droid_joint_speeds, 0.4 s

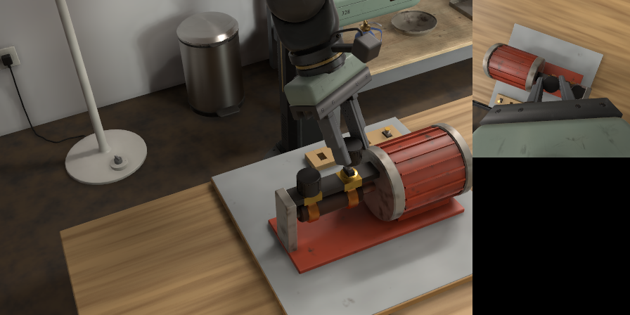R joints 38 62 20 36 2 70 -56, 723 -345 167, 37 17 -91, 42 -91 0, 31. Torso joints 520. Camera 1266 -674 706, -72 22 -65, 36 93 -8

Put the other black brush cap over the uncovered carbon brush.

[0.02, -0.02, 0.00, 0.10, 0.00, -0.07, -0.01, 0.77, 0.000]
